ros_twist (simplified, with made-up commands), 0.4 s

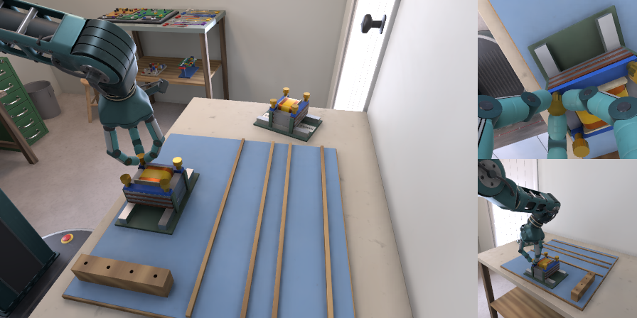R 520 89 99, 0 0 -100, 62 -79 0, 12, tips 0 -15 150, 12 7 150, -12 7 150. Base. Camera 839 -286 455, -21 74 -64, 97 25 -3

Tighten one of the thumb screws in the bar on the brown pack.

twist: {linear: {x: 0.002, y: 0.000, z: 0.001}, angular: {x: 0.00, y: -0.01, z: -1.71}}
gripper: {position: 0.012}
thumb: {thumb_x: 0.000, thumb_y: 0.005, thumb_z: -0.003}
index: {index_x: -0.003, index_y: -0.003, index_z: -0.005}
middle: {middle_x: 0.005, middle_y: -0.003, middle_z: -0.005}
cmd_vel: {linear: {x: 0.000, y: 0.000}, angular: {z: 0.000}}
